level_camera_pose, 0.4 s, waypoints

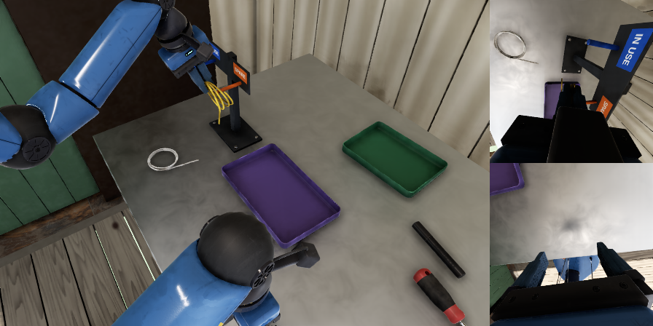R -14 540 203, 2 100 9, 55 7 -83, 94. L -102 464 685, 29 94 18, 80 -35 50, 9. Base. Camera 1521, -2 73 69, 100 3 0
R497635301502600509555507417094 L475616421529594518580465550009 B500500500

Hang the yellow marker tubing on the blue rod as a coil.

R496635301502600509555507417094 L458615429529594518580466550000
